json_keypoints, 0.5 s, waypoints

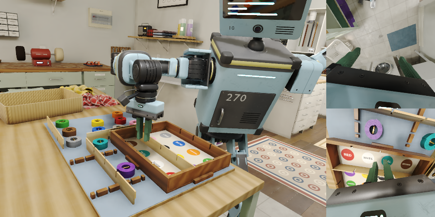R 422 -477 983, -1 0 -100, -56 -83 0, 16. L 418 345 1223, 0 0 -100, 0 100 0, 110. Base. Camera 1077 -487 1278, -95 10 -29, 8 99 8
{"right": {"points": [422.4, -477.4, 1103.5, 431.8, -461.9, 983.5, 411.7, -492.1, 983.5]}, "left": {"points": [418.0, 344.9, 1342.8, 418.0, 409.9, 1222.8, 418.2, 279.9, 1222.8]}, "base": [0.0, 0.0, 0.000]}

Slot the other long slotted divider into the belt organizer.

{"right": {"points": [446.4, -525.8, 1104.5, 464.0, -523.6, 984.4, 428.1, -527.9, 984.5]}, "base": [0.0, 0.1, 0.000]}
